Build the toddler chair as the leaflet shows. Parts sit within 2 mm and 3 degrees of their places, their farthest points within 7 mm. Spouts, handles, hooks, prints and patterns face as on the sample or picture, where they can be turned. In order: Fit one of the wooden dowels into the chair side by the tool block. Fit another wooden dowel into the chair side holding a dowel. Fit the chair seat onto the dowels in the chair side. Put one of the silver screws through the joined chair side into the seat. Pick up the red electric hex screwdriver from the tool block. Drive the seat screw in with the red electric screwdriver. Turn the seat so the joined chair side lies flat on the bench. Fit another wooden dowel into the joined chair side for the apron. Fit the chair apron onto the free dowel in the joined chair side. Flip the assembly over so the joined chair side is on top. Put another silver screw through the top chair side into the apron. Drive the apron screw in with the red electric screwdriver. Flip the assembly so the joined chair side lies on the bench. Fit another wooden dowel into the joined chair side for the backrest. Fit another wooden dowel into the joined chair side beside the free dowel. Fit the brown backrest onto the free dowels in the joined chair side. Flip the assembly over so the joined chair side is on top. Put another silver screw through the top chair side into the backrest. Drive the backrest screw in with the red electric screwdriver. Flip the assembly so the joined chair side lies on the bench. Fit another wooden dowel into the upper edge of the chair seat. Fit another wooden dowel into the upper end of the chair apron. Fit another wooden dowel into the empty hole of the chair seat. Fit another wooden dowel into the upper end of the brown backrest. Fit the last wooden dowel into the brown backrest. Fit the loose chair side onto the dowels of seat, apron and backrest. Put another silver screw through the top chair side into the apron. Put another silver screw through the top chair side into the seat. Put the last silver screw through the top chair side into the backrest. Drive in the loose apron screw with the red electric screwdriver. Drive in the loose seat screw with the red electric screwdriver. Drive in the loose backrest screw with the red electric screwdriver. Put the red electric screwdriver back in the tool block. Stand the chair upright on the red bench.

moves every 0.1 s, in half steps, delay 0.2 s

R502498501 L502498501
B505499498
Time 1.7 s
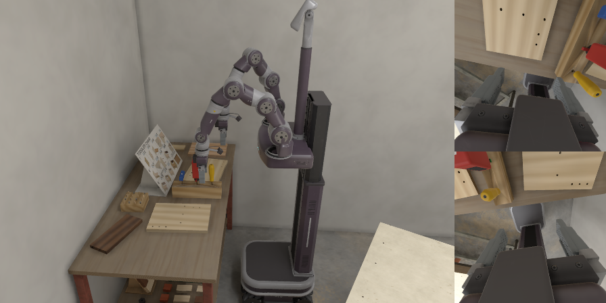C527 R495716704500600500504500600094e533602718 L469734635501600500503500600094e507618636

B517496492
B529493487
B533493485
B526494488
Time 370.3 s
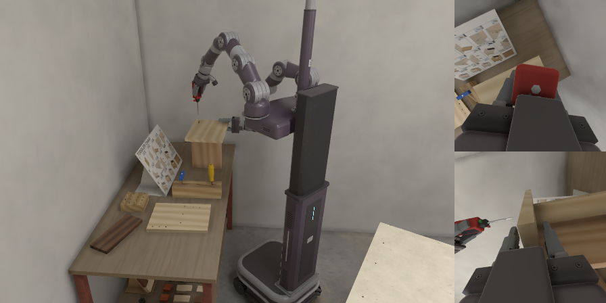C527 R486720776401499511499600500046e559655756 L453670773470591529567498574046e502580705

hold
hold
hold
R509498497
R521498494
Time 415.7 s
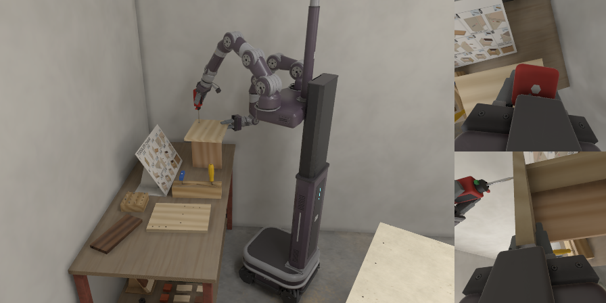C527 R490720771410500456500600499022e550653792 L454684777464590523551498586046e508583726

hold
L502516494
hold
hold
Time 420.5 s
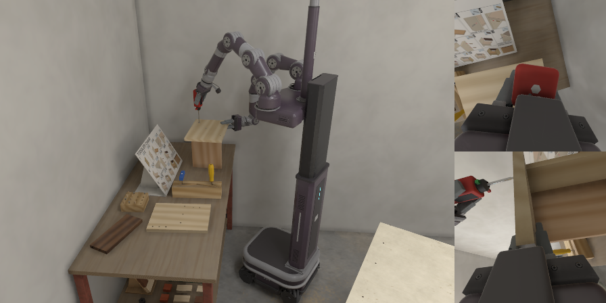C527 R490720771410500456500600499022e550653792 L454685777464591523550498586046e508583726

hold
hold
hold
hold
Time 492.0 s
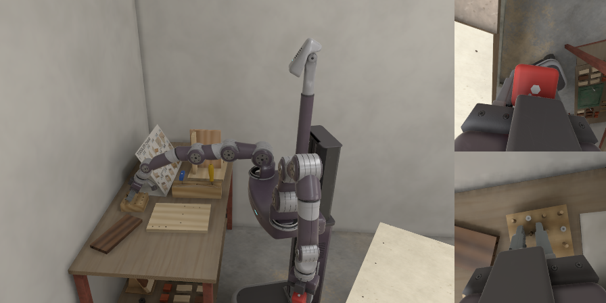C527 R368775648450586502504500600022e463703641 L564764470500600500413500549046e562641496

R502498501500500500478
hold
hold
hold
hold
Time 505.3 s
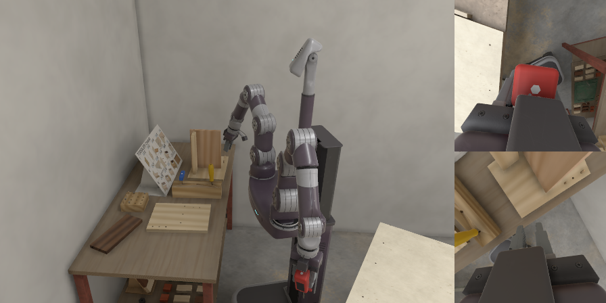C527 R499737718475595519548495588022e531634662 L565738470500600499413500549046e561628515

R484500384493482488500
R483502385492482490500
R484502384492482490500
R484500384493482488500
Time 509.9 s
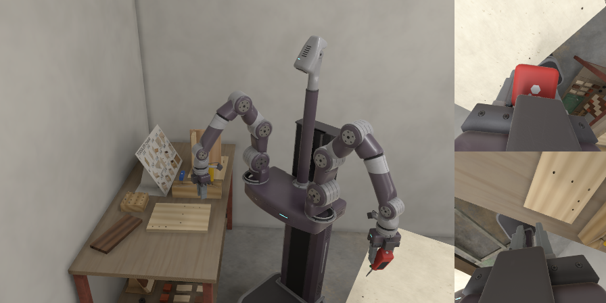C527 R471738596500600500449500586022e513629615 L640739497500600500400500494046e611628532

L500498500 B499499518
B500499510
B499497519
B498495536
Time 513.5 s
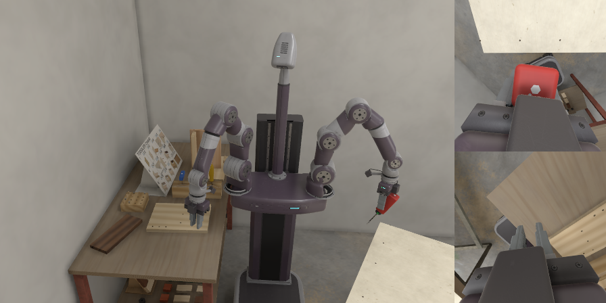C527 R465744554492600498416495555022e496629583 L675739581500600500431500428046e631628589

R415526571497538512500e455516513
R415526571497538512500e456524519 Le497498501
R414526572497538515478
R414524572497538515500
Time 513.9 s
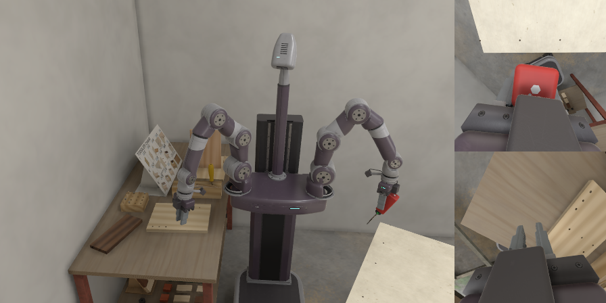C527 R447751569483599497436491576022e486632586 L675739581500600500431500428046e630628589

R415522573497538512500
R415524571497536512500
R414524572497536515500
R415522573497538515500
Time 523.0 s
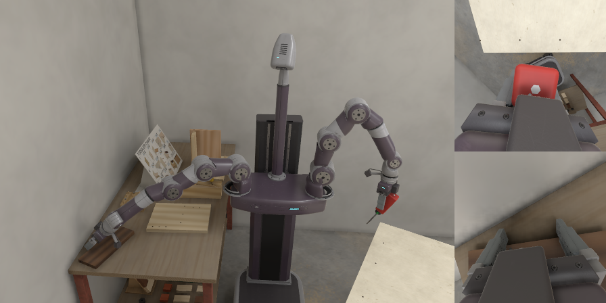C527 R345785575440575528543500590094e439712578 L675738581501600500431500428046e630628589

R572502464494494484500
R575504463495494482500
R573504462495494482500
R576506464493494481500
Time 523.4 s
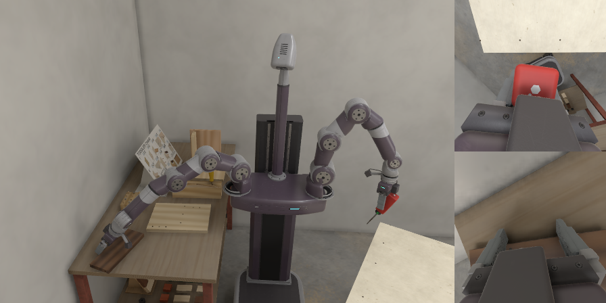C527 R361785567447582522538500592094e444700575 L675739581500600500431500428046e630628589

R575506466493492481500
R577504472494494484500
R578502477495496482500
R580502484495496482500
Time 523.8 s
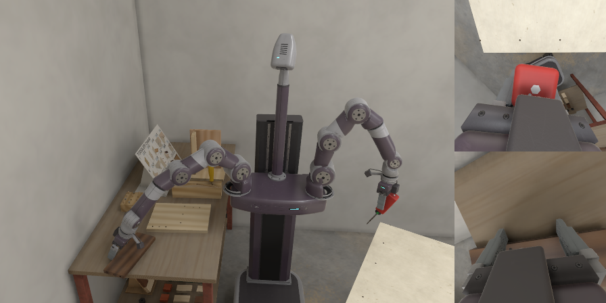C527 R375786560456588516534500594094e449690573 L675739581501600500431500428046e630628589

R580502488494496484500
R580500491494498484500
R580502491497498483500
R582502489497498483500
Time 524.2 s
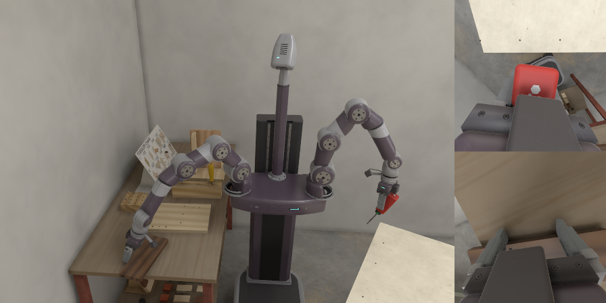C527 R395786556467594510530500595094e454682571 L675739581501600500431500428046e630628589

R582502489495498482500
R580500491495498482500e513468492 Le500498500
R580502491496496485500
R579502490498496489500
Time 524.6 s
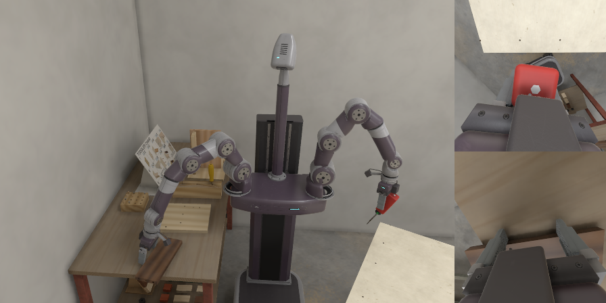C527 R413787554478597507529500596094e459675570 L675739581500600500431500428046e630628589

R580500491498498492500
R579500493499498494500
R578500492501496496500
R578500492
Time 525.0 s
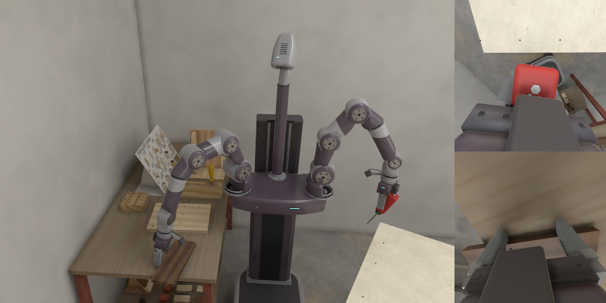C527 R428787552484599504527500596094e465669569 L675739581501600500431500428046e631628589

R578502492499498497500
R578502492499496497500
R577502493
R574500494500498500500
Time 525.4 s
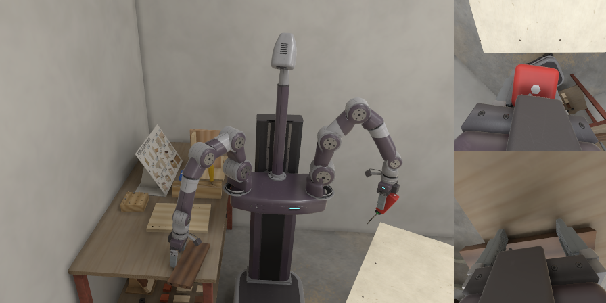C527 R447787550486599504525500597094e475667567 L675739581500600500431500428046e631628589

R569500493500498500500
R559500491
R548500493499498497500
R534502496e514496493
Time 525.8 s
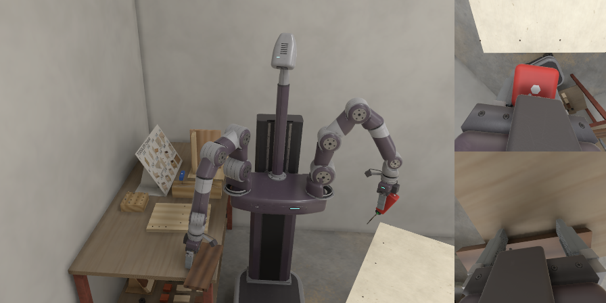C527 R463787548485599504523500597094e486666567 L675739581500600500431500428046e631628589

R521500497e507496490
R511498498e501494491 Le497504501
R504494498
R497482501
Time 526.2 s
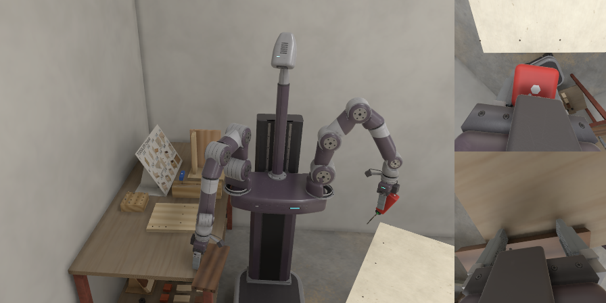C527 R469787547486599504523499597094e490665566 L675739581500600500431500428046e631627588

R492468502
R489458502
R488454504
R489462502
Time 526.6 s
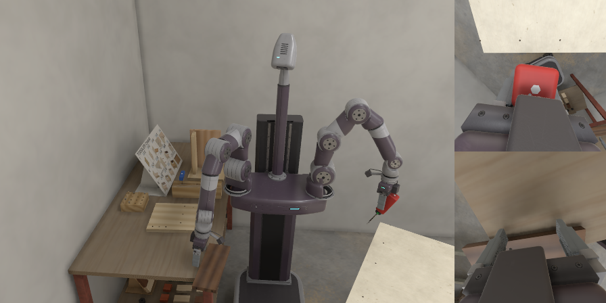C527 R469782548486599504522500597094e490661567 L675739581500600500431500428046e630628589

R492474502
hold
hold
R500500500
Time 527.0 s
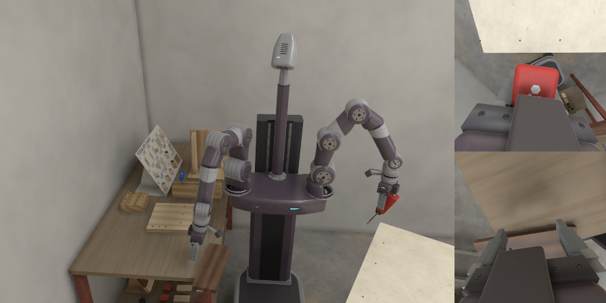C527 R467774548486599503522500597094e490655569 L675739581500600500431500428046e630628589

hold
R499496502
R499486502
R500474500
R498460499e504466508 Le497500501
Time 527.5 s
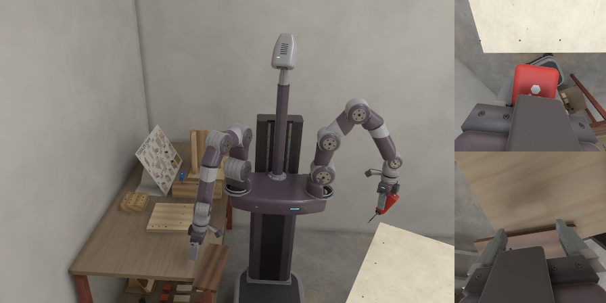C527 R467774548486599504522499597094e491654569 L675739581500600500431500428046e630628589

R500452500e504458508 Le497502501
R500458500e506464509
R497468501
R497484501
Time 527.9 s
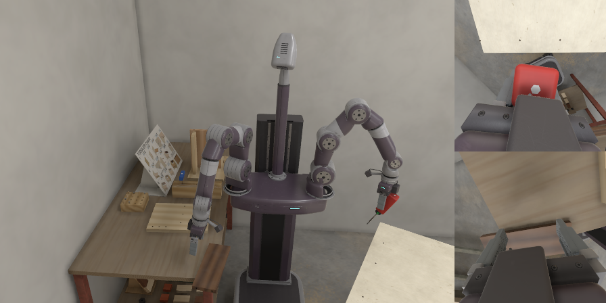C527 R467766548486599504522500597094e492647572 L675739581500600500431500428046e630628589

R499496502
hold
hold
hold
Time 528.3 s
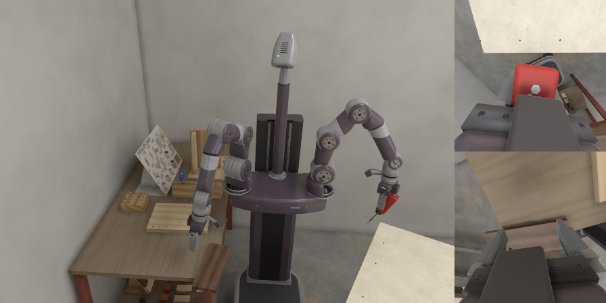C527 R467762548486599504522499597094e493644573 L675739581500600500431500428046e631628589

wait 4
B496501497
B486505486
B472511472
R502496508 B459517460
B452520454
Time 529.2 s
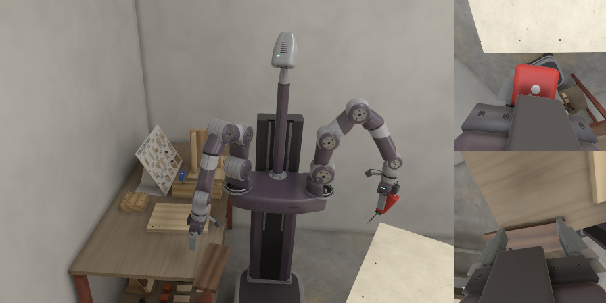C527 R466762551486599505524499597094e493644577 L675739580501600500430501429046e631628590

B451520452
B456518456
B465514465
B478509478
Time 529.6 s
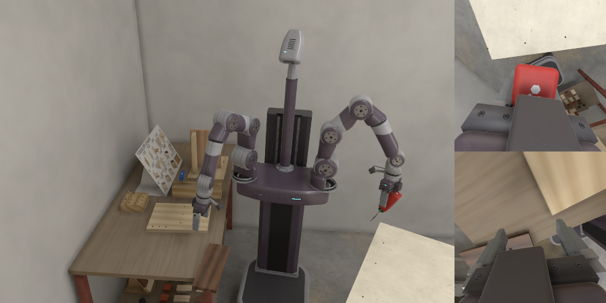C527 R470762584487599505537500593094e499644604 L681739586500600499421500439046e638628599

B490503490
B489501489
B476503477
B461506464
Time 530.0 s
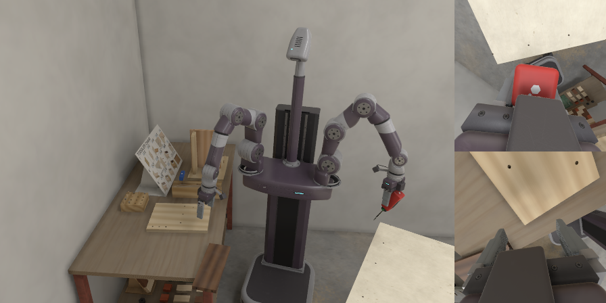C527 R474762601487599506544500590094e504644619 L684739587500600500417500445046e642628603

B451508455
B447509452
B450509454
B459507461
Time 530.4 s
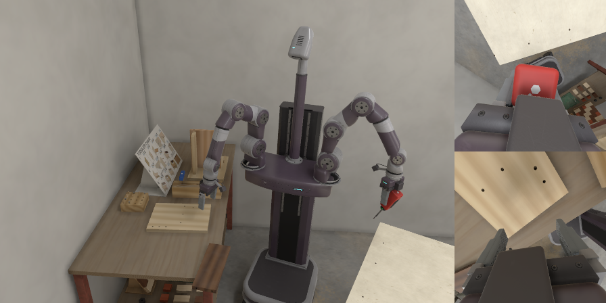C527 R476762625488599508552499585094e509644641 L684739590500600500412500453046e645628611

B473504473
B488502488
hold
hold
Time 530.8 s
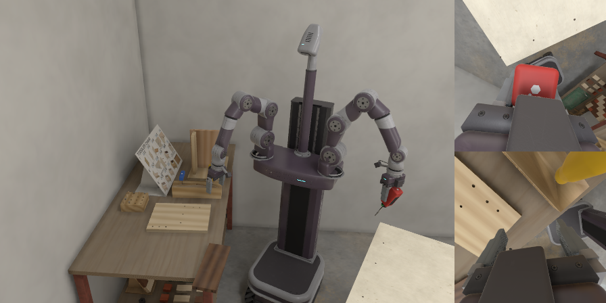C527 R484762654489599509562500578094e518644664 L687739594500600499407500464046e649628619

hold
hold
hold
hold
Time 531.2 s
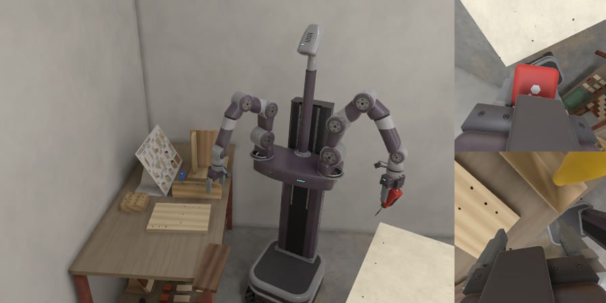C527 R484762653489599510562499578094e518644665 L686739593500600500406500465046e649628620

hold
hold
R499494494497500501500
R500488486494500501500e501486498 Le499502502
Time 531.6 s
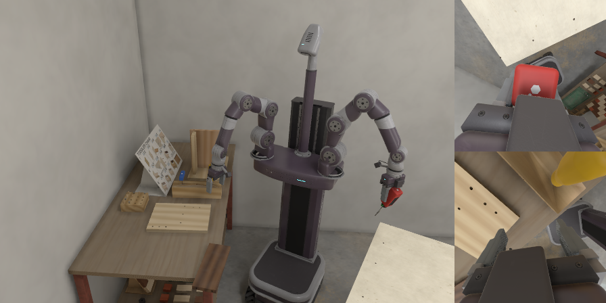C527 R484762654489599509562500578094e518644665 L686739594500600500407500464046e649628620

R502486465486496503500e498482492 Le499502502
R504490440478492504500
R499496415472488513500
R493502395468482519500
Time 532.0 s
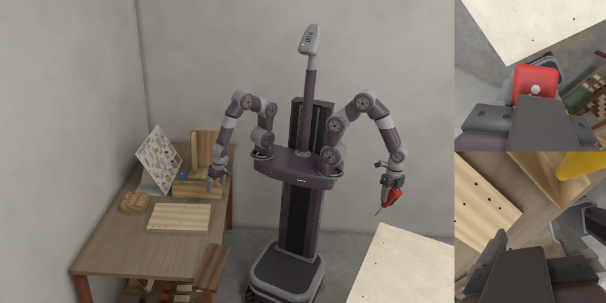C527 R484760650488599504561504579094e518642665 L686739594500600500407500464046e649628620

R491506384463478526500e516526479 Le499498502
R490508381463476533500e513532473
R497506378461478537500e504534455 Le499498502
R503502377458482537460
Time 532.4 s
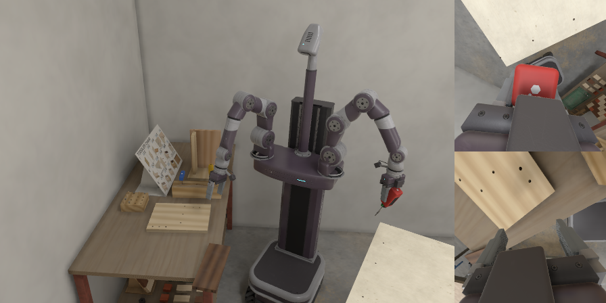C527 R483760628475595480549530582094e521644661 L686739593500600500407500464046e649628620

R511494378452486536460
R523484383449490533468
R536474392444492530500
R546472401439492527500
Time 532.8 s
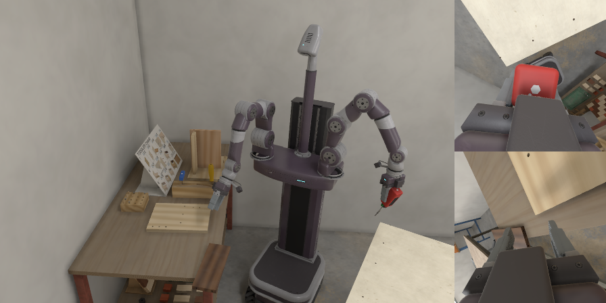C527 R483761602456574450525564573053e522653650 L686739593500600500407500464046e649628620

R555484417438492521500
R560502434441492516500
R559530451446490510500
R557556466452490507500e523638448 Le499498502
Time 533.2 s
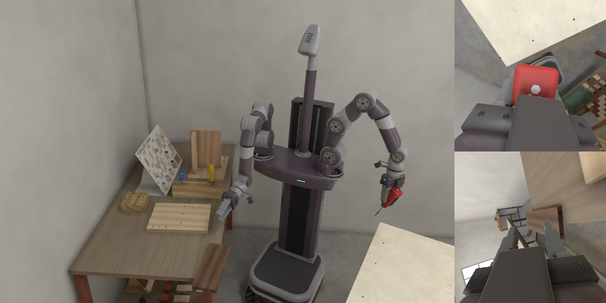C527 R490756582448542426508589545050e528668639 L686739594500600500407500465046e649628620

R547580481465492503500
R535592490476494501500
R520590499486496500500
R509580504493496500500
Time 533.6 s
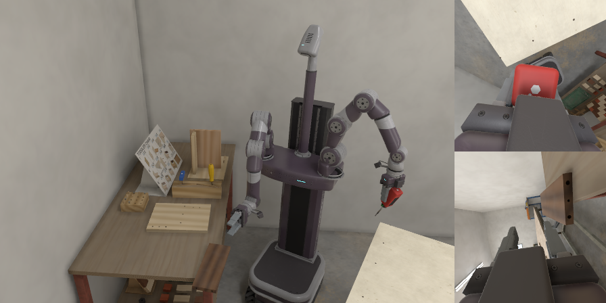C527 R504767571451506413500600507050e534696629 L686739593500600500407500464046e649628620

R504560505
R499538504
R501518503
hold
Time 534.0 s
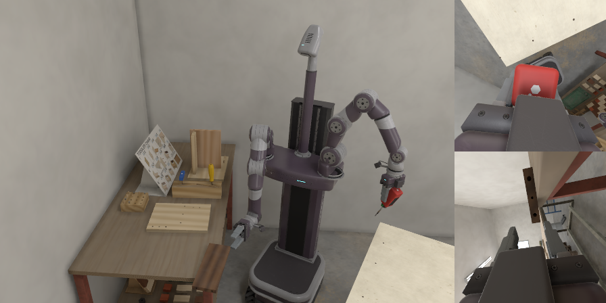C527 R506784570453499412499600499050e535716628 L686739593500600500407500464046e649628620

hold
hold
R494498498
R489498491
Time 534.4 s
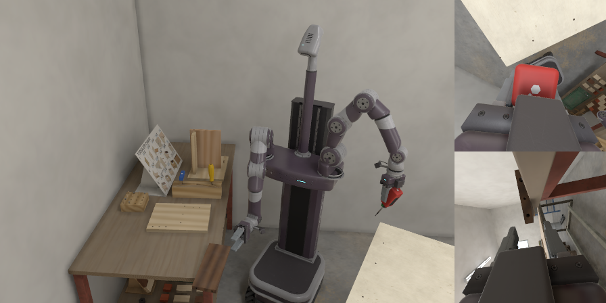C527 R507786570453500412500600500050e535718628 L686739593500600500407500465046e649628620

R484498480
R478496471
R473496461501500498500
R471496454
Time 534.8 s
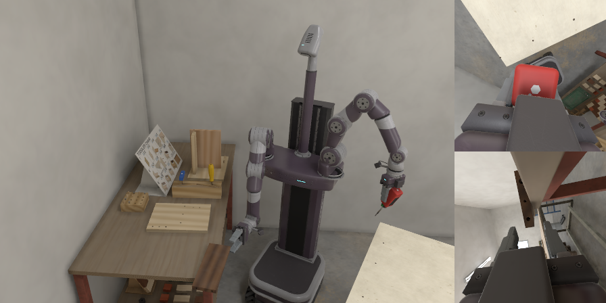C527 R504786567453500412500600500050e534719628 L686739593500600500407500464046e649628620

R472498455
R474498459
R481498468
R485498476
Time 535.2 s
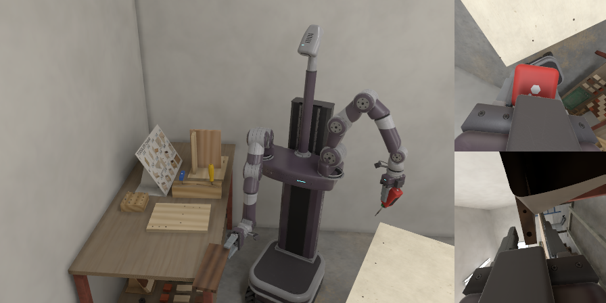C527 R498786557453500412500600500050e530719626 L686739593500600500407500464046e649628620

R490498486
R494498494
hold
hold
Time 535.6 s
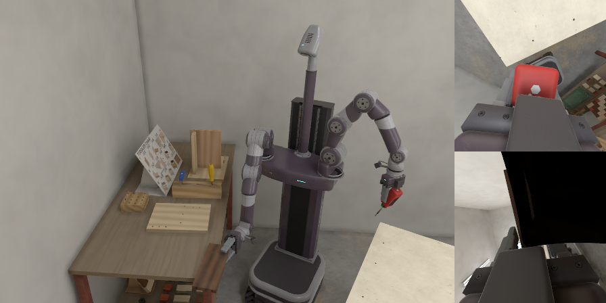C527 R495786552453500412500600500050e529721624 L686739593500600500407500464046e649628620

hold
hold
hold
R499498504
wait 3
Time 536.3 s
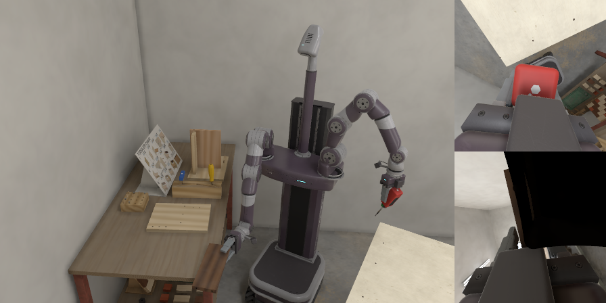C527 R495786552453501412500600501050e529721624 L686739593500600500407500464046e649628620

R499498502500500500460
R499498502500500500460
R499498502500500500464
hold
hold
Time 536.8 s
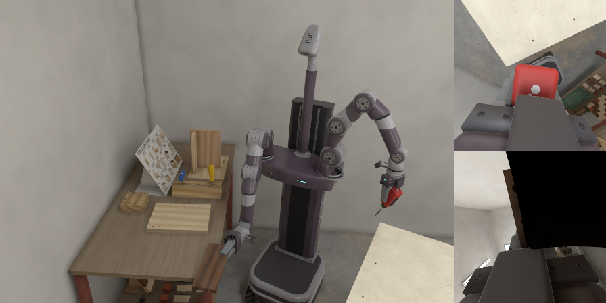C527 R495786552453501412500600501022e529721624 L686739593500600500407500464046e649628620

hold
R499492502
R499484502
R499468502
R501452503
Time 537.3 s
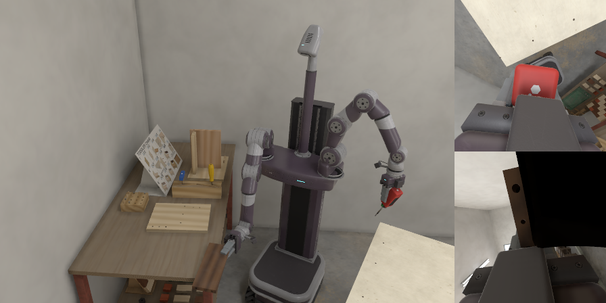C527 R495785552453502412501600502022e529720624 L686739593500600500407500464046e649628620

R499432502
R499414502
R497398501
R497388501498500503500
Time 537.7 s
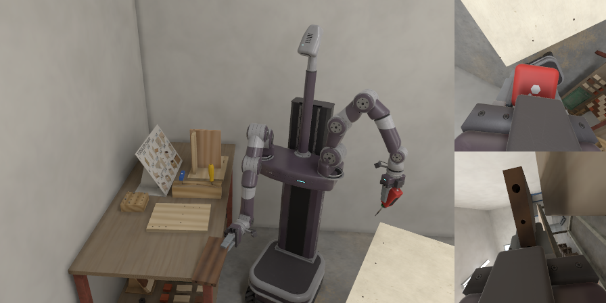C527 R495774552453502412501600502022e529710624 L686739593500600500407500464046e649628620

R496384502501500506500
R497384505506500509500
R494386508514498514500
R492390512523496520500
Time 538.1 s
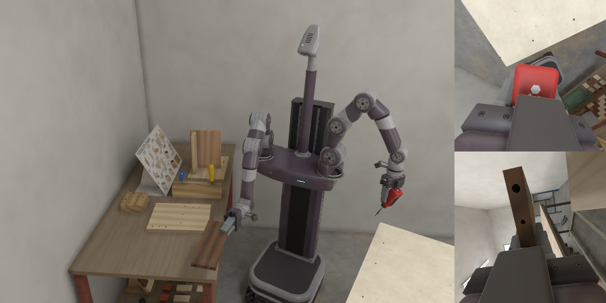C527 R495751552453504412499600505022e529688627 L686739593500600500407500464046e649628620

R491394518529494524500
R492402523536492526500
R492422526537492527500
R493442529537490527500
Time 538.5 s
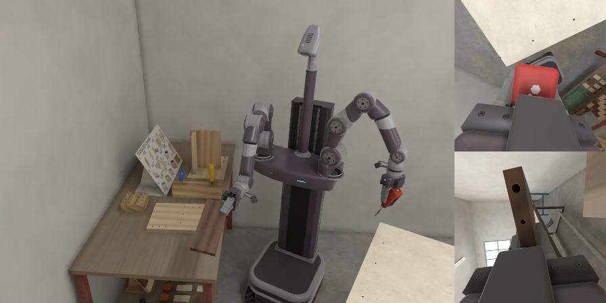C527 R494729555455518412485595527022e531663638 L686739593500600500407500464046e649628620

R493468532539486528500
R496490536538484525500e500456522 Le499498502
R496506538538484525500
R496514538539482524500
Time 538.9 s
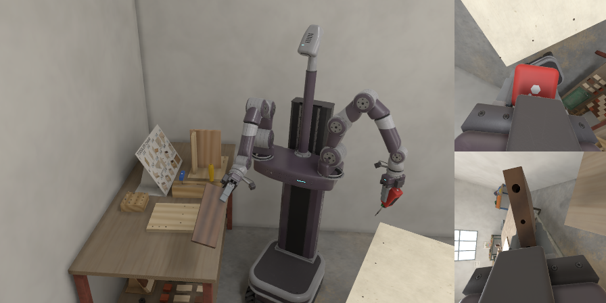C527 R493720561458535416467580550022e534646650 L686739593500600500407500464046e649628620

R498514539539480521500e497472512 Le499502502
R499512545537478520500
R500512548538478518500
R499510552538478515500e501474517 Le499502502
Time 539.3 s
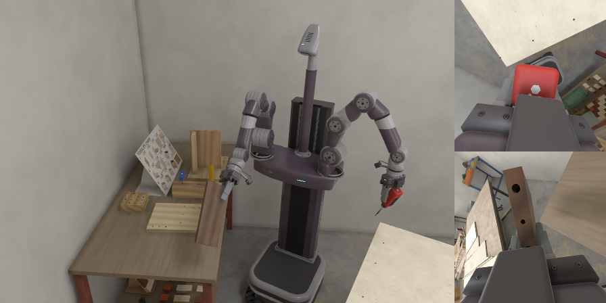C527 R493723569462554425448555565022e533639654 L686739593500600500407500464046e649628620

R501508563538482508500
R504506577539486502500
R510502590539492492500
R512498601540500483500
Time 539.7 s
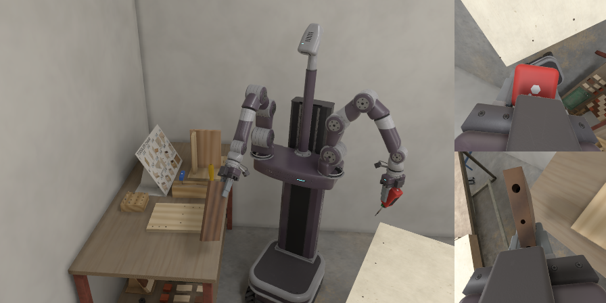C527 R494726583468574441432525569022e534633658 L686739593500600500407500464046e649628620

R516494606539504481500
R522494608539504481500
R527500604538498479500
R528504595535488483500
